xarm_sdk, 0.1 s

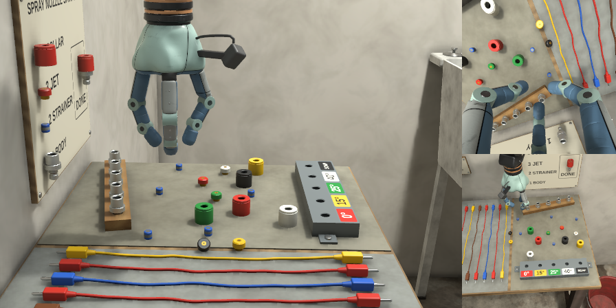R 459 -129 138, 0 0 -100, 68 73 0, 32, tips 0 -26 147, 20 12 147, -20 11 147. Camera 229 575 373, 19 -92 -33, -98 -21 2
arm.set_servo_cartesian([458.6, -128.8, 138.0, 179.9, -0.3, 137.2])
arm.set_gripper_position(192)
arm.move_thumb(0.0, -25.9, 146.7)
arm.move_index(20.2, 11.6, 146.8)
arm.move_middle(-19.9, 11.5, 146.8)

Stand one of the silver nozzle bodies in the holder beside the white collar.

arm.set_servo_cartesian([478.3, -138.6, 116.0, 179.9, -0.3, 131.2])
arm.set_gripper_position(0)
arm.move_thumb(0.0, -9.9, 139.7)
arm.move_index(-3.8, -2.5, 133.8)
arm.move_middle(4.1, -2.5, 133.8)
